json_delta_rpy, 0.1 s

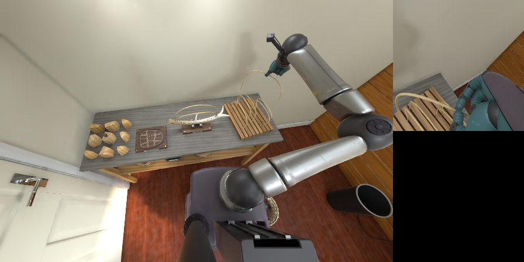R 627 -234 396, 13 22 -97, 65 -75 -8, 0, tips 17 37 106, 19 52 108, 7 45 62, -10 43 56, -22 41 51. Base. Head 0 60. Camera 9 152 864, 50 0 -87, 0 -100 0

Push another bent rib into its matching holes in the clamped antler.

{"arm": {"position": {"x": 1.8, "y": 22.4, "z": 5.1}, "rotation": {"roll": 0.3, "pitch": 0.3, "yaw": 3.5}}}
